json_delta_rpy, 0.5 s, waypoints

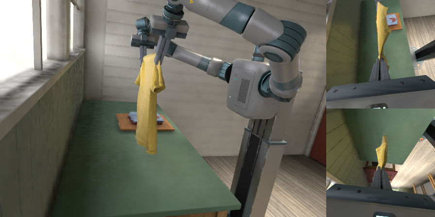R 652 -140 473, 4 60 -80, -100 7 0, 3. L 662 192 525, 3 -50 -87, -100 -5 0, 3. Base. Camera 897 1047 590, -30 -91 -28, -95 27 12

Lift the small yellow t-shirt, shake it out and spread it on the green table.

{"right": {"position": {"x": 5.0, "y": -6.3, "z": 35.7}, "rotation": {"roll": -4.8, "pitch": 0.9, "yaw": 3.2}, "grip": 0.00}, "left": {"position": {"x": -3.3, "y": 8.4, "z": -13.7}, "rotation": {"roll": 1.7, "pitch": 0.1, "yaw": -3.3}, "grip": 0.01}}
